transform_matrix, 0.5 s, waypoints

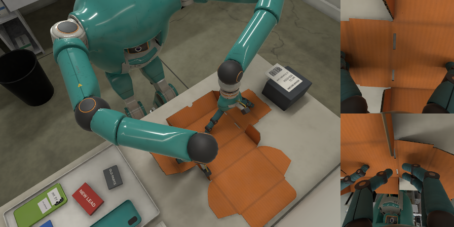R 578 -88 52, -37 10 -92, -3 -100 -10, 19, tips 0 -19 145, 12 18 147, -12 18 146. L 551 118 -2, 19 2 -98, 3 -100 -2, 126, tips 0 102 125, 12 -103 128, -12 -102 128. Base. Camera 820 -270 794, -45 24 -86, 55 84 -5
right matrix: 0.927 -0.026 -0.374 0.578 0.012 -0.995 0.099 -0.088 -0.375 -0.096 -0.922 0.052; gripper: 0.019; thumb: 0.000 -0.019 0.145; index: 0.012 0.018 0.147; middle: -0.012 0.018 0.146
left matrix: 0.982 0.026 0.185 0.551 0.022 -0.999 0.024 0.118 0.186 -0.020 -0.982 -0.002; gripper: 0.126; thumb: 0.000 0.102 0.125; index: 0.012 -0.103 0.128; middle: -0.012 -0.102 0.128
base: 0.000 0.000 0.000

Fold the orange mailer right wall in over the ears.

right matrix: 0.986 -0.006 -0.166 0.652 0.010 -0.995 0.096 -0.088 -0.166 -0.096 -0.981 0.053; thumb: 0.000 -0.018 0.145
left matrix: 0.984 0.018 0.177 0.549 0.012 -0.999 0.032 0.119 0.178 -0.029 -0.984 -0.014; thumb: 0.000 0.097 0.130; index: 0.012 -0.102 0.128; middle: -0.012 -0.092 0.136
